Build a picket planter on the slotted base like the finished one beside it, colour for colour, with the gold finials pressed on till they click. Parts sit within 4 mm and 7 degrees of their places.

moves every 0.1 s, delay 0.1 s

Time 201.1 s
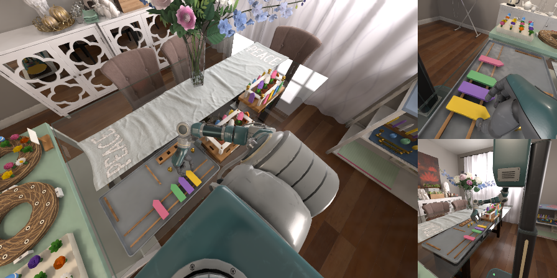C561 R471673307529590469428499430022t515520624i515572625m506543574r490541566l478540559e547617314 E454560

Re493518476
hold
hold
hold
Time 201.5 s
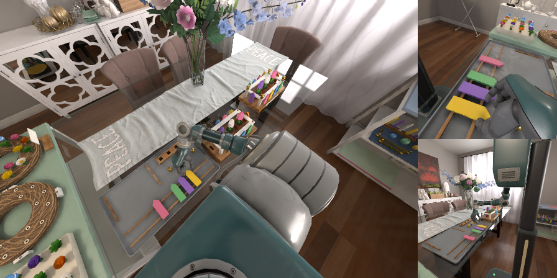C561 R471673307529590469428499431022t515520624i515572625m506543574r490541566l478540559e545622308 E454560

R500510498501499500500
R499519498501498500500
R499521497501498500500
R499517498501498500500
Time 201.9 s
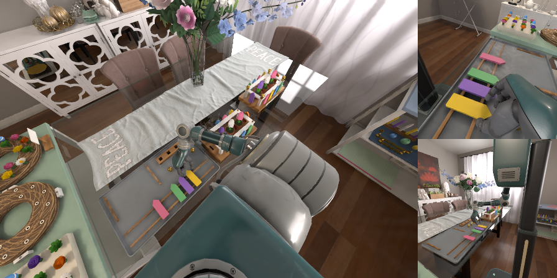C561 R471678307530591470429500429022t515520624i515572625m506543574r490541566l478540559e543623308 E454560

R500510498
R500503499
Ri499501500
hold
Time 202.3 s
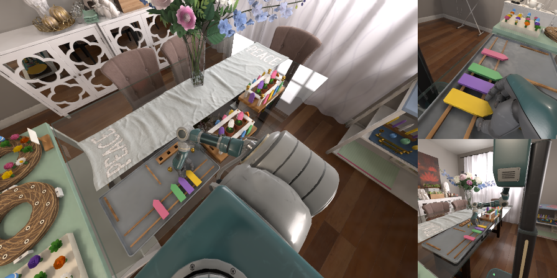C561 R470682307530591471430500428022t515520624i516572625m506543574r490541566l478540559e543623308 E454560

Rt500503500i499499500
Rt500505500i500496500
Rt500505500
Rt500505500i500496500
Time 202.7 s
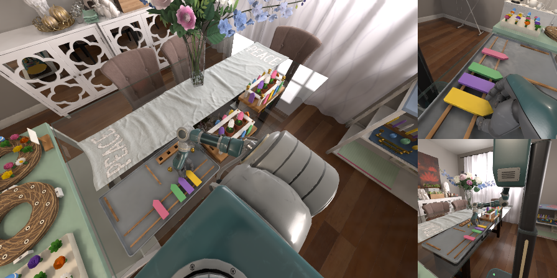C561 R471682307530591471430501428018t515524625i515571625m506543574r490541566l478540559e543623307 E454560

Rt500501500i500499500r500500499
Rm500500499
Rl501500499
R500497499r500500499
R500494499499500499500
R501490498498500498500r500500499
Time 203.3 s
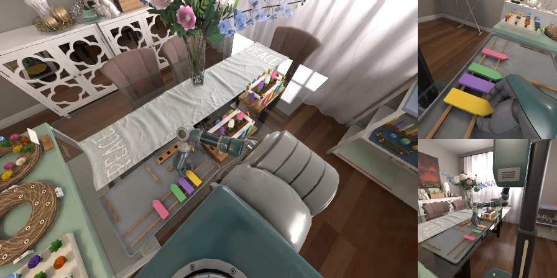C561 R471681307531591471430500428018t515524625i515571625m506543573r490541565l479540558e543623308 E454560

R502487497497500497500
R503486495497500496500
R504486494496500496500
R505485494496500497500
